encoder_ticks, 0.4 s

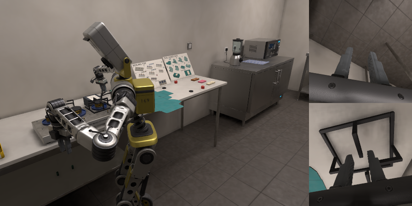R joints 70 93 -85 47 -91 80 -89, 196 -774 82, -16 -14 -98, 69 -73 -1, 27. L joints 55 72 -41 128 91 -108 102, 332 300 163, 0 0 -100, -77 63 0, 30. Torso joints 437. Base. Camera 83 1168 702, -17 -91 -37, -98 19 -3
2841,3112,1085,2578,1010,2964,1033,27,2671,2865,1579,3499,3080,819,3209,30,437,0,0,2048

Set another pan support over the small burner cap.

2821,3102,1063,2568,1040,2933,1031,27,2671,2865,1578,3499,3079,819,3209,30,437,0,0,2048
